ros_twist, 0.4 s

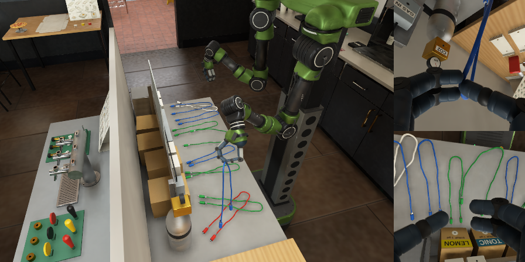R 310 -417 351, 0 18 -98, -19 97 18, 23, tips 0 -21 129, 12 20 130, -12 20 131. L 491 385 449, 55 41 -73, -66 74 -9, 0, tips 0 9 128, 12 -5 130, -12 -5 131. Base. Camera 761 1021 1229, -18 -73 -66, -97 26 -2

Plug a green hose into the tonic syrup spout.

right_twist: {linear: {x: 0.000, y: 0.000, z: 0.000}, angular: {x: 0.00, y: 0.00, z: 0.00}}
right_gripper: {position: 0.023}
right_thumb: {thumb_x: 0.000, thumb_y: 0.000, thumb_z: 0.000}
right_index: {index_x: 0.000, index_y: 0.000, index_z: 0.000}
right_middle: {middle_x: 0.000, middle_y: 0.000, middle_z: 0.000}
left_twist: {linear: {x: 0.000, y: 0.000, z: 0.000}, angular: {x: 0.00, y: 0.00, z: 0.00}}
left_gripper: {position: 0.000}
left_thumb: {thumb_x: 0.000, thumb_y: 0.000, thumb_z: 0.000}
left_index: {index_x: 0.000, index_y: 0.000, index_z: 0.000}
left_middle: {middle_x: 0.000, middle_y: 0.000, middle_z: 0.000}
cmd_vel: {linear: {x: 0.000, y: 0.000}, angular: {z: 0.000}}
